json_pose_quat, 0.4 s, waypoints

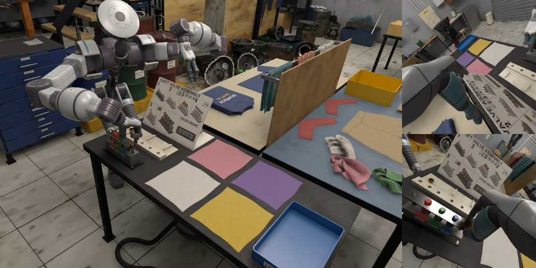R 814 -208 134, 0 0 -100, -29 96 0, 14, tips 20 34 153, 23 83 156, 9 55 88. L 637 193 344, 0 0 -100, -100 0 0, 119, tips 22 14 152, 30 -130 154, 6 -130 154. Base. Camera 1962 -605 941, -69 48 -53, 54 84 5
{"right": {"position": [0.814, -0.208, 0.134], "rotation": [0.001, -0.147, 0.989, 0.000], "gripper": 0.014, "thumb": [0.020, 0.034, 0.153], "index": [0.023, 0.083, 0.156], "middle": [0.009, 0.055, 0.088]}, "left": {"position": [0.637, 0.193, 0.344], "rotation": [0.000, 0.707, -0.707, 0.000], "gripper": 0.119, "thumb": [0.022, 0.014, 0.152], "index": [0.030, -0.130, 0.154], "middle": [0.006, -0.130, 0.154]}, "base": [0.000, 0.000, 0.000]}

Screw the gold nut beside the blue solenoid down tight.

{"right": {"position": [0.814, -0.209, 0.134], "gripper": 0.003, "thumb": [0.001, 0.043, 0.153], "index": [0.042, 0.074, 0.156]}}
